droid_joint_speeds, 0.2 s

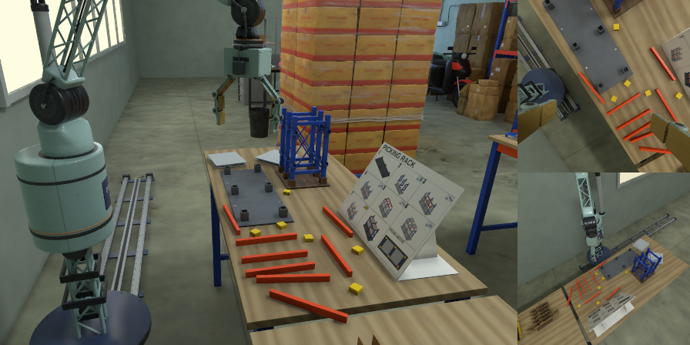R joints 31 23 109 -2 48 -75, 603 -349 346, -2 -1 -100, 71 -71 0, 176. Torso joints 221. Base. Camera 294 -1469 658, 28 89 -37, 96 -29 1

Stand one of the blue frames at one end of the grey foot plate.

[-0.33, 0.12, -0.21, -0.02, 0.08, -0.03, 0.00, 0.000, 0.000, 0.000, 0.00]
